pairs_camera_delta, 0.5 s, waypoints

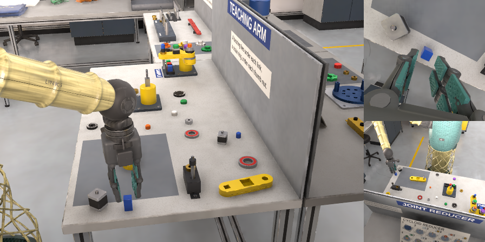R -131 159 947, 3 88 47, 95 -16 25, 33. Base. Camera 652, -2 -88 -47

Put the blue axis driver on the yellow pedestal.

position x=+1 y=+34 z=+19 rotation rx=+0.0 ry=+7.9 rz=+4.3 | base forward=+0 left=+0 turn_left=+0.0
